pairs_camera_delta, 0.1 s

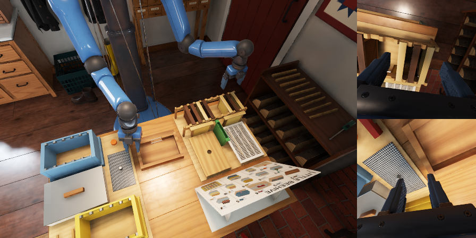R -217 139 857, -6 76 64, 100 4 5, 42. L 291 -194 1002, -4 55 83, 93 -28 23, 94. Base. Camera 921, 4 -55 -83

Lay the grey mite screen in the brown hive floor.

R: position x=-33 y=+38 z=+1 rotation rx=-3.9 ry=+2.6 rz=+3.5 | L: position x=+0 y=+0 z=+0
